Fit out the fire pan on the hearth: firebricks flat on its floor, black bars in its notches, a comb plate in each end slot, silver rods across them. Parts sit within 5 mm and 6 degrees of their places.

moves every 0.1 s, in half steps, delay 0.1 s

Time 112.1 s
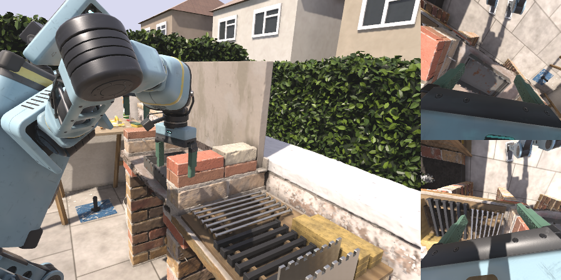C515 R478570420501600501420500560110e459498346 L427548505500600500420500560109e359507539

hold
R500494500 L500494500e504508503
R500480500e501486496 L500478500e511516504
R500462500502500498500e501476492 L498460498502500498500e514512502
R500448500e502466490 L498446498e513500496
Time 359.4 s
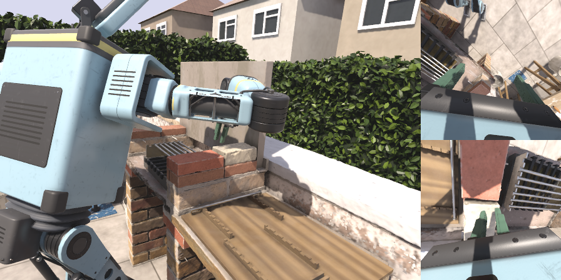C515 R514569495484597519424476561019e537524413 L359530556500600500409500542109e288504546

R554528411503550511500
R545548427501542510500
R533580447501524505500
R524606463
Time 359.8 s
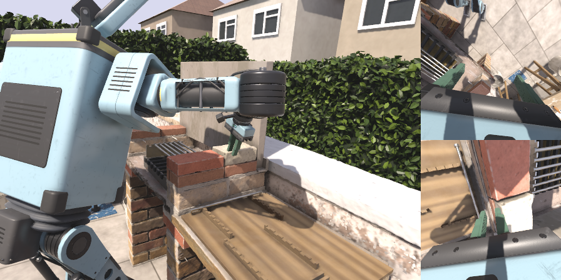C515 R525579476485595526451470582019e526510386 L359530555500600500409500542109e288504546

R514612480500502500500
R506600494
R502574501
R500550500
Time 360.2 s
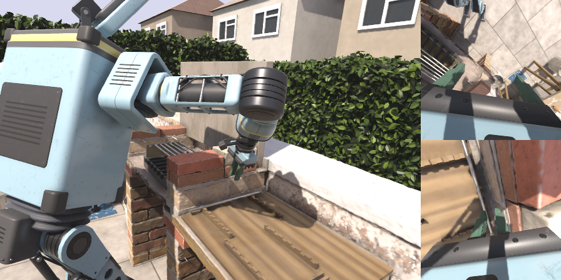C515 R527601473484595526451469582019e528513390 L359530556500600500409500542109e288504546

R500530500
R500518500
R500508500
hold
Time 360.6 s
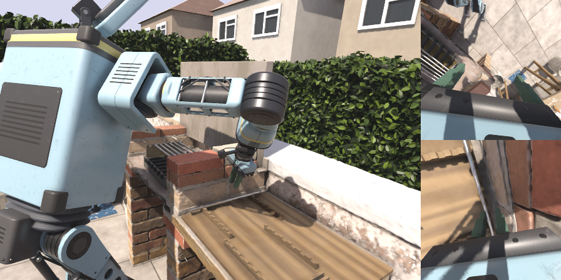C515 R527605473485595526451470582019e529514392 L359530556500600500409500542109e288504546

hold
R500500500
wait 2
R504516498
R506534497
R506546497502500501500
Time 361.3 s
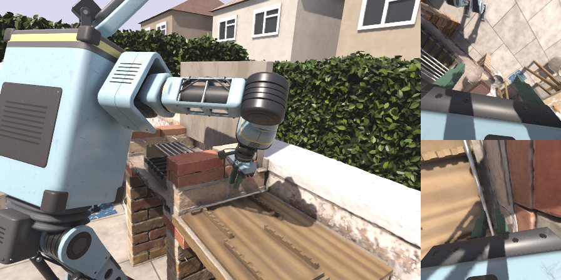C515 R527608473485595526451470582019e530515393 L359530556500600500409500542109e288504546

R503550499
R499546502
R498540503
R498528503
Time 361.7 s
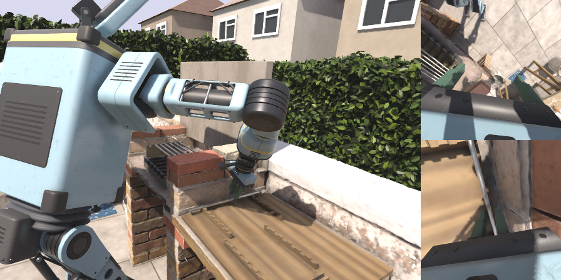C515 R528618473484595527451469582019e532520396 L359530556500600500409500542109e288504546

R498518503
hold
hold
hold
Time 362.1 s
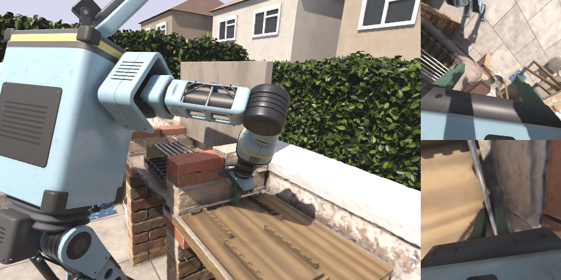C515 R527621474484595527451469582019e532521398 L359530556500600500409500542109e288504546

R500500500500500500481
hold
hold
hold
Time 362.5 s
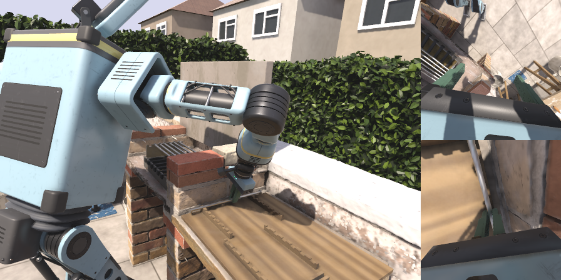C515 R527621474484595527451469582009e532521398 L359530556500600500409500542109e288504546

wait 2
R500478500
R500450500
R500416500e484472468
R498390499
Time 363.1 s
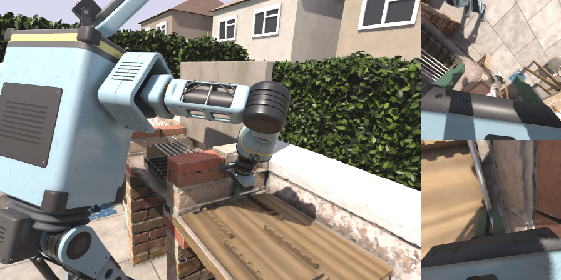C515 R528614474485595527451469582009e530517394 L359530556500600500409500542109e288505546

R498376499
R496372500
R487372511
R475380520498496499500
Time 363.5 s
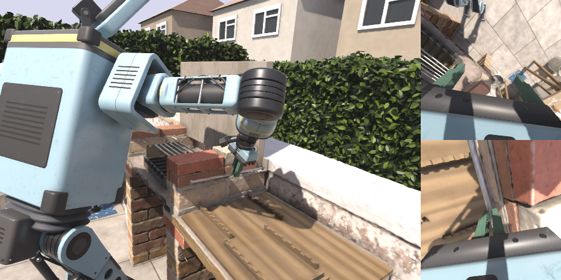C515 R527591474485595527452469582009e526511387 L359530556500600500409500542109e289505546

R458404533498484496500
R442434545499470495500
R429462558498456492500
R419482566497448489500
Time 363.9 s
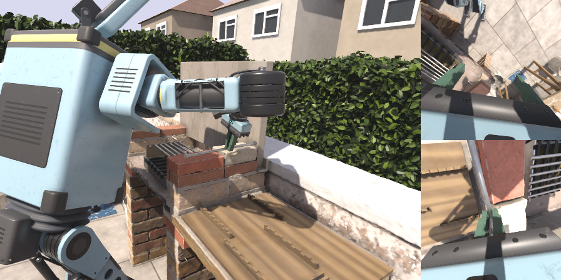C515 R519570480484596524442471576009e528512390 L359530556500600500409500542109e289505546

R410492575497446489500e547562629
R403498578497448489500e535558650
R401500581497448489500e520554664
R400502580497448489500e500548674
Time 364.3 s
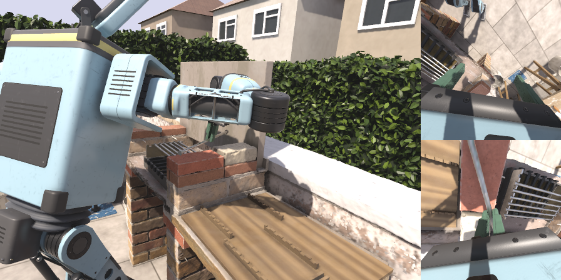C515 R500567496484598516415479548009e537524416 L359529556500600500409500542109e288504546

R401498581497448489500e481534672
R401500581497448489500e462524668
R401498581497450489500e448512657
R400500580497448489500e434504649
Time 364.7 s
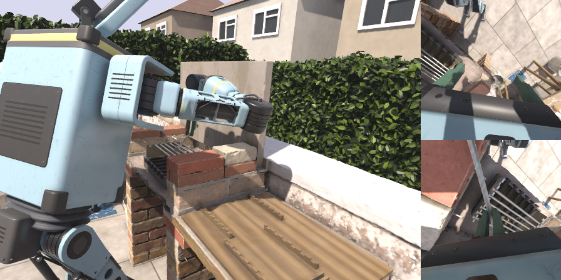C515 R478567514488599508402487512009e534532453 L359529556500600500409500542109e288504546

R401498581499448490500e429478634
R402502580499448490500e423466620
R419506566497448489500e424474595
R437514552497450489500e431490571
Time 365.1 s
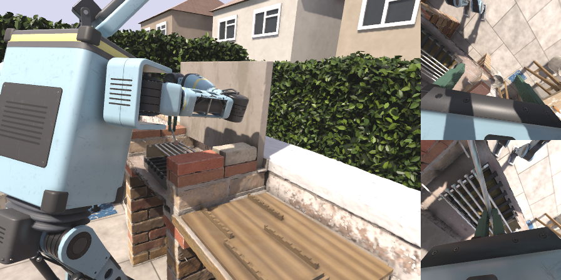C515 R457568531495600502404496474009e519529483 L359530556500600500409500542109e289505546

R448542546499466495500e443512550
R450570542500484500500e447534539
R464588530e465544521
R482592515e481544505
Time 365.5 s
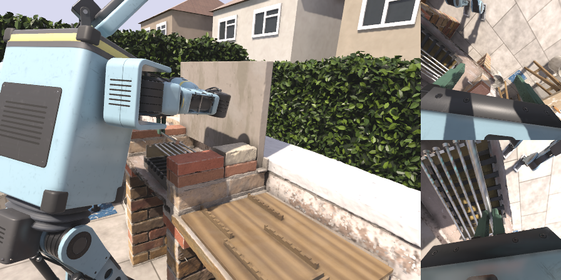C515 R443579542500600500414500449009e504534496 L359530556500600500409500542109e288504546

R495576504
R500550500
R500530500
R500518500
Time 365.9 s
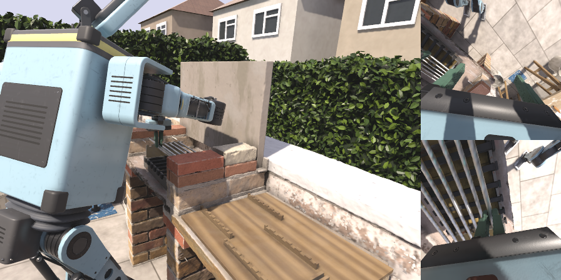C515 R441593544500600500414500449009e503540495 L359530556500600500409500542109e288504546

R500508500
hold
R501500498
R501500498498500499500
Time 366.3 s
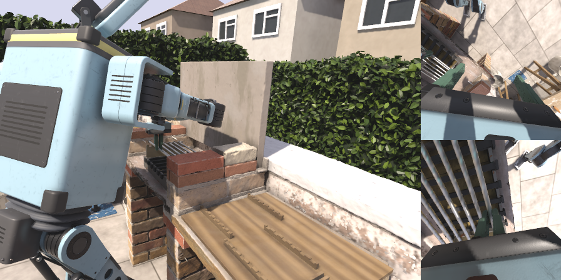C515 R441595544500600500414500449009e502541495 L359530556500600500409500542109e288504546

hold
hold
hold
R500500500
R500506500
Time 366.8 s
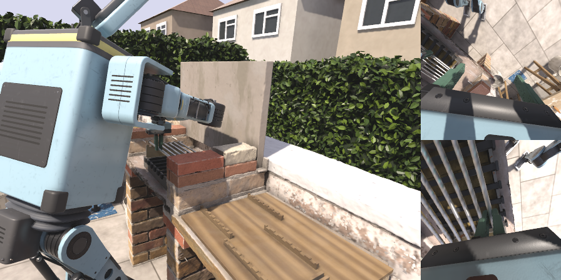C515 R442595543500600500414500449009e502541495 L359530556500600500409500542109e288504546

R500510500
R500510500
R500510500
R500510500
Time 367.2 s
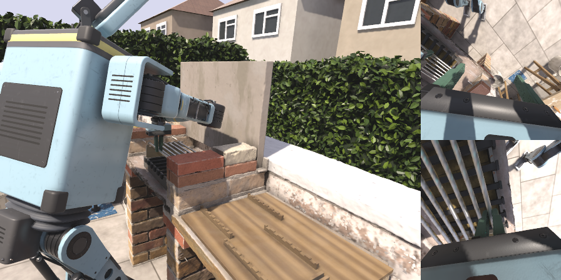C515 R442598544500600499414500449009e502542495 L359530556500600500409500542109e288504546

R500510500
R500510500
R500508500
R500504500
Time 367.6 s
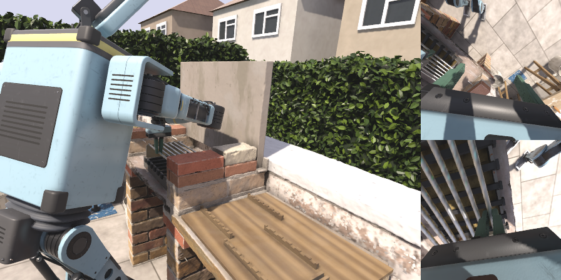C515 R442600544500600500414500449009e502543495 L359530556500600500409500542109e288504546

hold
R500500500498500499500
hold
hold
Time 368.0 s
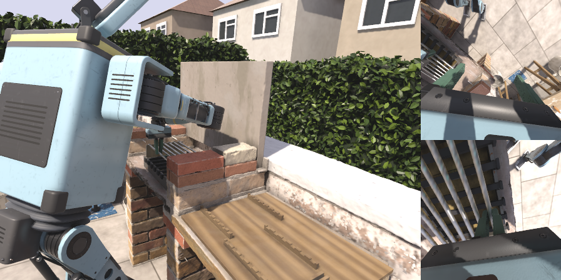C515 R441600544500600500414500449009e502543495 L359530556500600500409500542109e288504546

R501500498500500500510
hold
R500500500
hold
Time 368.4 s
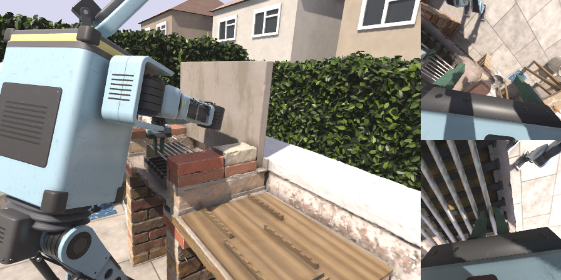C515 R442600544500600500414500449019e502543495 L359530556500600500409500542109e288504546

hold
hold
R500478500
R501450498
R510418492
